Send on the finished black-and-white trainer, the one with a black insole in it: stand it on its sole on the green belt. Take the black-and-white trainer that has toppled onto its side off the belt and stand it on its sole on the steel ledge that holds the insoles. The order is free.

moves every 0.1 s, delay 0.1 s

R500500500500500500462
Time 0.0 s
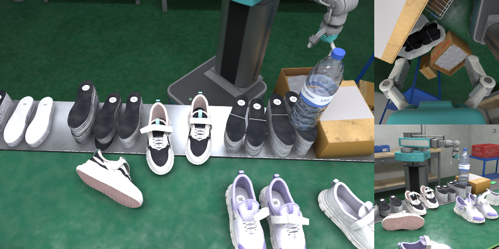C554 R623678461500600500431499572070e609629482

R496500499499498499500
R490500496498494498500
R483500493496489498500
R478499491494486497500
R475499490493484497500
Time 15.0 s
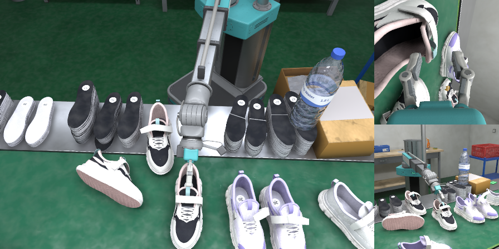C554 R507700342494557418499418443039e513672407

hold
R500498500
R500493500e500493500
R500487500e500487500
R500485501e500485500
R500488501e500489500
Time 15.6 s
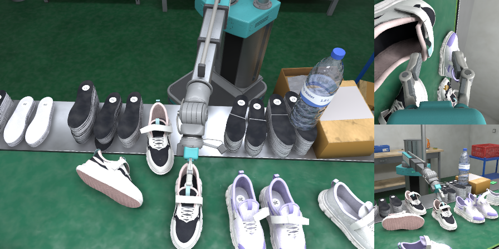C554 R506697342494557418499418443039e513668407

R500495500
hold
hold
hold
R489499506499502499503
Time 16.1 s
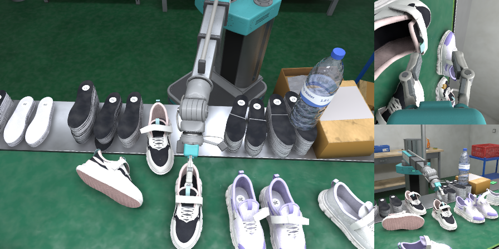C554 R506695342494557418499418443039e513667407

R477497512498504499500
R465496517497506498500
R458495520497508498500
R454495523496508498500
R454495524496508498500
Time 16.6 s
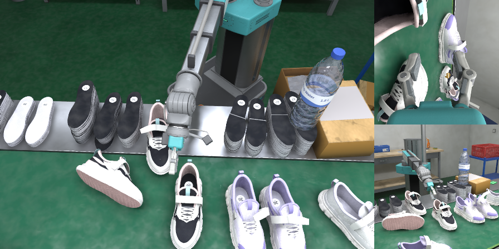C554 R490693350488554417491416447042e499667416

R454495523496508498500
R454495522496508499500
R453494523496508499500
R453495523496508499500
R454495523496508498500
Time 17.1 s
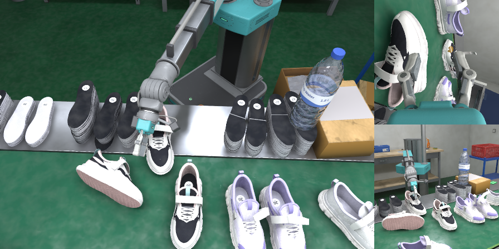C554 R466690361478549415482413455042e485667426

R455495522496508498500
R458495521496508499500
R462495519497507500500
R470496515497505500500
R478497511498504499500
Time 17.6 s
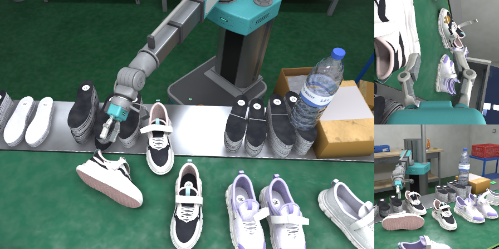C554 R441688373467543416473410465042e467667438

R488499506
hold
hold
hold
hold
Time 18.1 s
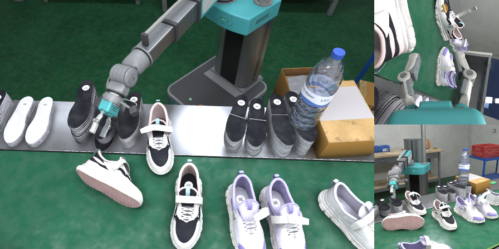C554 R436687375465542416472410467042e465667439

R501503500e501504500
R500511500e501512500
R500519500e500518499
R500525500e500521499
R500527500e500522498
R500526500e500522499
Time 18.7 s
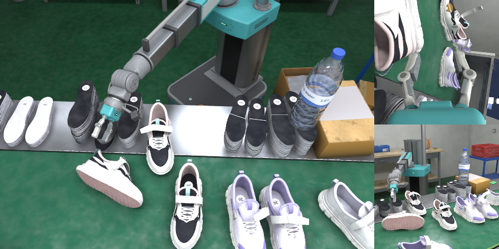C554 R436695375465543417472410466042e465674439

R500525500e500522499
R500524500498500501500e501521500
R500524500e501521500
R500522500e501521500
R500516500e501519501
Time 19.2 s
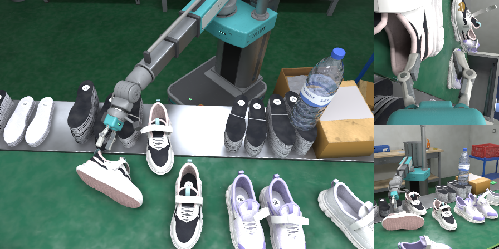C554 R436707375465543417471411465042e465686438

hold
hold
hold
hold
hold
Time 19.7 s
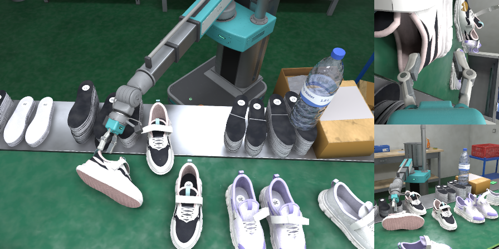C554 R436712375465542416472410467042e465691439

R499502497501500499500
R498505493503500499500
R497507488504500499500
R497507486504500498500
R496507487504500498500
R496507488504500498500
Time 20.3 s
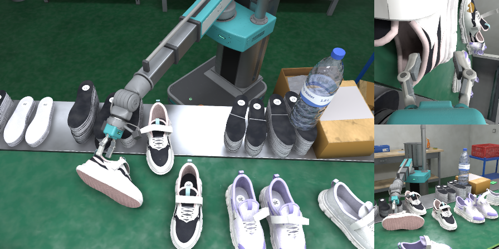C554 R435714370466548419470413461042e462691431

R497506490503500499500
R498504493502500499500
R499502497
R499500499501500500500
hold
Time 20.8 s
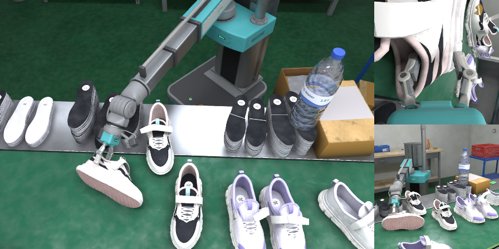C554 R434717366467552421468415458042e461692427

hold
R500499501500500500460
R500499500500500500460
R500499500500500499460
R500499500500500499461
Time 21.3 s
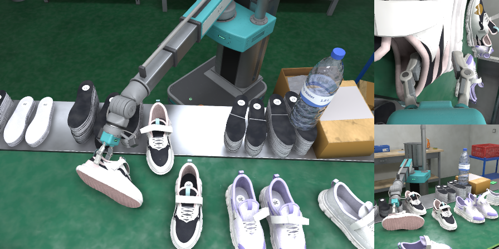C554 R434717366467552421468415457032e461691427

hold
R500500500
hold
hold
hold
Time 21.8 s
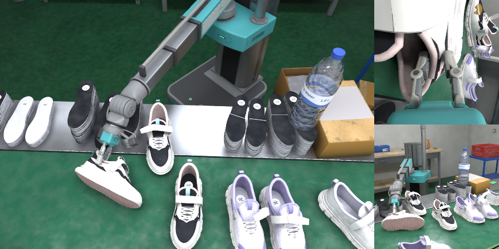C554 R434716366467552421468415458017e461691427

hold
hold
R500502499
R500499499e499496498
R500493499e499491498
R500488499e499486498
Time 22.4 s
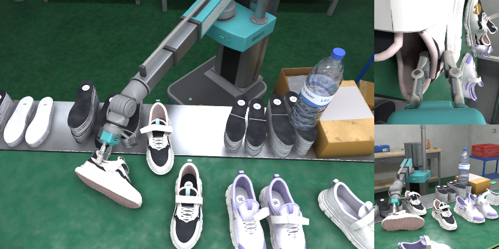C554 R434716366466551421468415459015e461691427

R501483499e500482499
R501479499e500480499
R500475500e500478501
R500471501e501478502
R500471501e501478502
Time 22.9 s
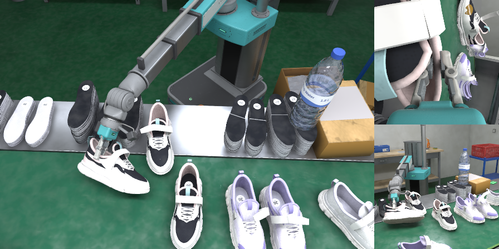C554 R434704366467551421468415458007e461678427

R500473501e500478501
R500474500e500479500
R500475500e500479500
R501475500e500478500
R501474500e501479501
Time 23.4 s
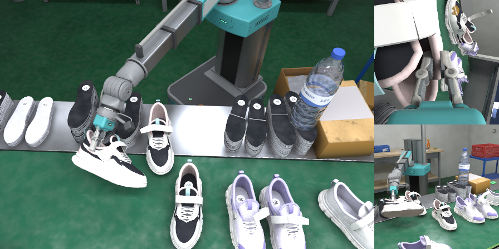C554 R434692366466551421469415459007e461665427

R500474501e500479501
R500474501e500478501
R500473500e500478501
R500473500e500478500
R500474500e500479501
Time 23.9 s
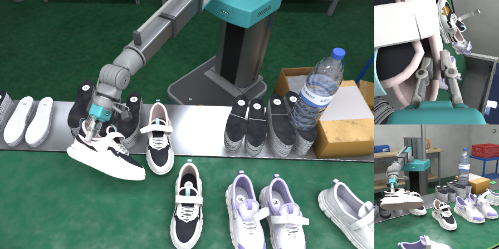C554 R434679366466550420469414459007e461653427

R500475501e500479500
R500474501e500478501
R500473500e500478501
R501474500e501478500
R501474500e501478500
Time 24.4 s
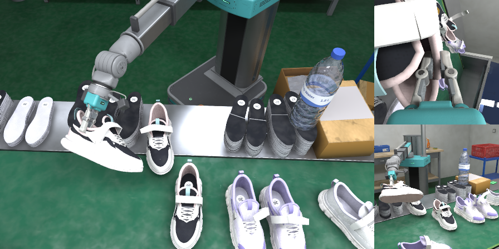C554 R434666366466550420469414459007e461640427

R500474501e500479501
R500474501e500478501
R500476500e500479500
R500479500e500478499
R500483500e499482499
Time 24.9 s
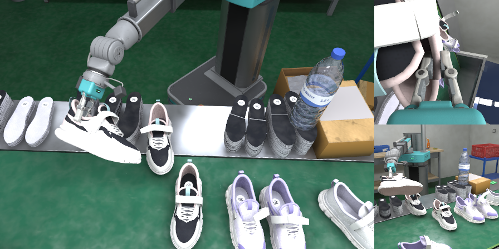C554 R434655366467551421468415458007e461631427

R500489501e500489500
hold
R500499500
hold
hold
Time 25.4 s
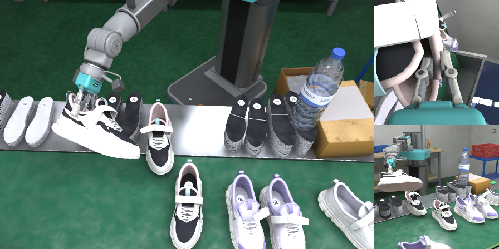C554 R434651366467552421468415457007e461625427

R511500509500500498500
R522503518501501496500
R532506527503502493500
R538509531504503490500
R541512533505503487500
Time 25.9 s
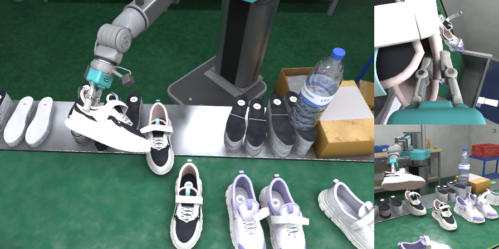C554 R444653375469557424461419456007e471625437

R541514533506504485500
R538515531508506484500
R535515528508506484500
R532515526508507484500
R529515524509507484500
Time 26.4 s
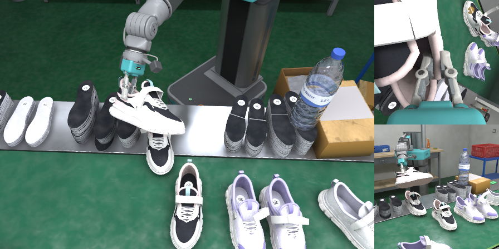C554 R465661392480573435436440452007e485625448

R527514522509508485500
R526512521510508486500
R524511520510508486500
R523510519510509486500
R522509518511509487500
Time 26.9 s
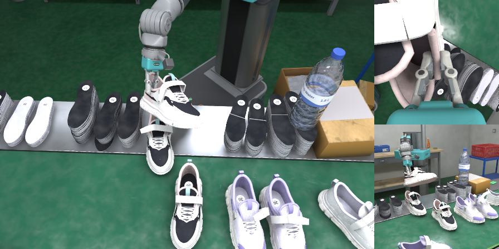C554 R478667403492586451418466454007e491625451

R522508518511509488500
R521507517511510489500
R520506517512510489500
R519505516513510490500
R518504516513510490500
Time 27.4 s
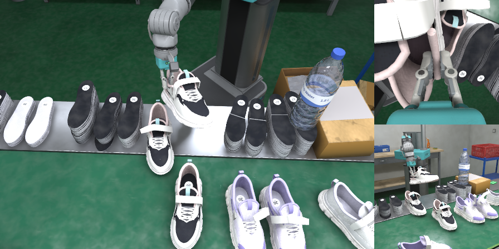C554 R491672414505596474405496468007e496625450

R518502515513511491500
R518501515513511492500
R516500513512509493500
R513500511511508495500
R510499509509507496500
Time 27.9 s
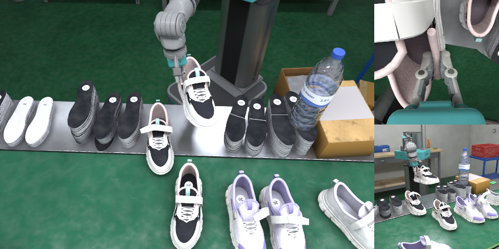C554 R500673422516599496402515489007e500625448

R508499507507505497500
R505499504503503498500
hold
hold
hold
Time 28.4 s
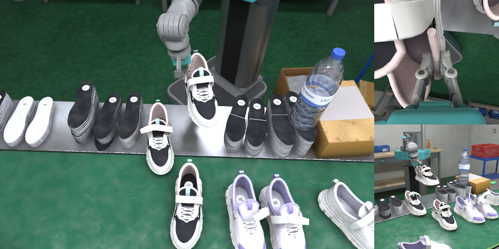C554 R503673424519598503402519497007e501625447

R500501500
R500505500e499506499
R500511500e499512499
R500517500e499517499
R500523500e500520500
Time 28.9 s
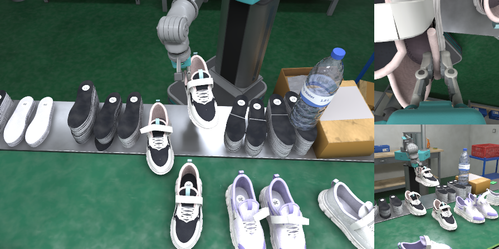C554 R503677424519598503402519497007e501629447

R500527500e501522500
R500527500e500522500
R500527500e500522500
R500528500e500522500
R500527500e500522500
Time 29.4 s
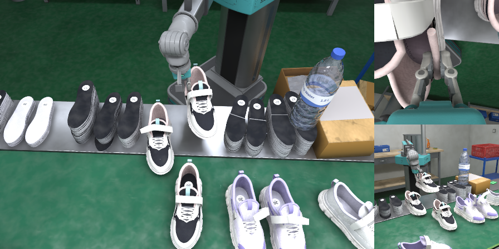C554 R503690424518598503402518497007e501642447

R500526501e499521500
R500527501e499521500
R500528500e500521499
R500526500e500521499
R500527500e499521499
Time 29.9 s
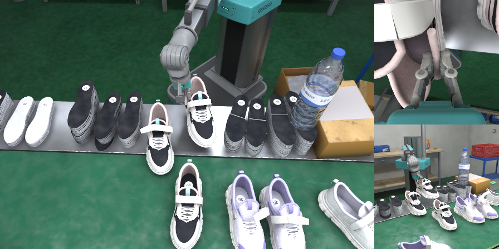C554 R503703424518598503402518497007e501655447

R500527500e499522499
R500526500e499521499
R500525500e499522499
R500521500e498521499
R500514500e498515499
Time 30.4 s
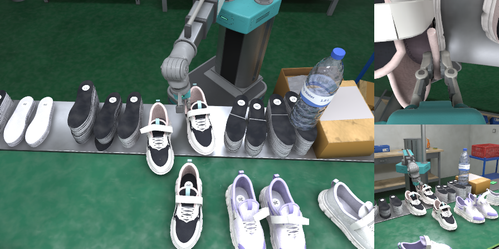C554 R503714424518598503402518497007e501665447

R500505501e499507499
Re500501499
hold
hold
R500501501501500500532
hold
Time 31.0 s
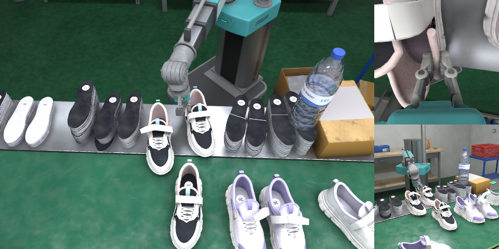C554 R503716424519598503402519497007e500668447

hold
hold
hold
hold
hold
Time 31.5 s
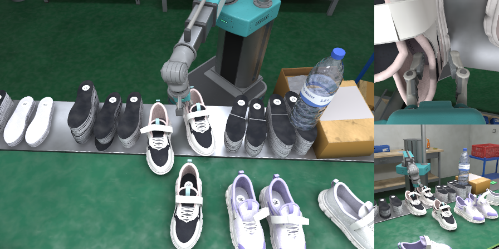C554 R503717424519598504402519497039e500669447

hold
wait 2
R500499500
R500494500e500494500
R500487500e500487500
R500480500e500482500
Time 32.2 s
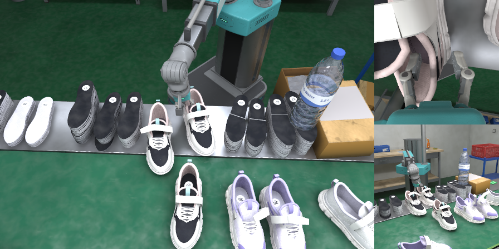C554 R503714424519598504402519497039e500666447

R500475500e499478500
R500471500e498478500
R500471500e499478500
R500471500e499479500
R500473500e500479500
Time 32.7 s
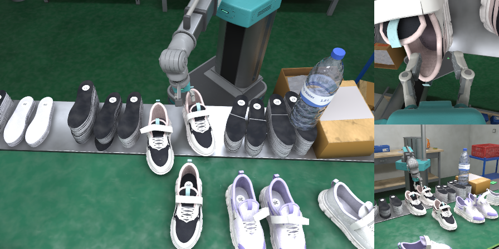C554 R503701424520598504402520497039e500653447

R500473500e500479500
R500472500e500479500
R500472500e500478500
R500473500e500478500
R500475500e501478500
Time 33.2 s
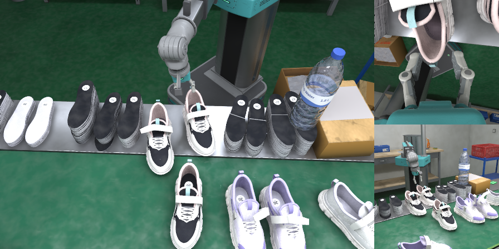C554 R503689424520598504402520497039e500641447

R500481500e502481501
hold
hold
R500501500
hold
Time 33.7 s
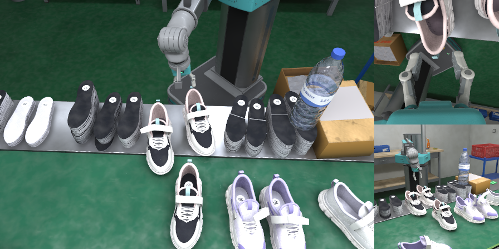C554 R503684424519598504402519497039e500636447

hold
hold
hold
hold
hold
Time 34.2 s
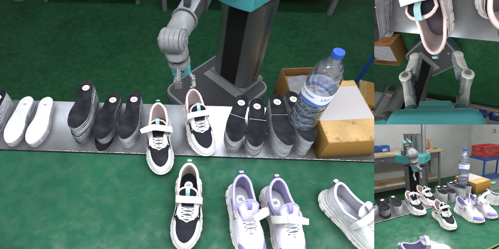C554 R503684424519598504402519497039e500636447

hold
hold
hold
hold
hold
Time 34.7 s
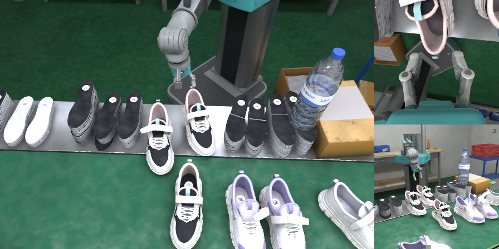C554 R503684424519598504402519497039e500636447

done
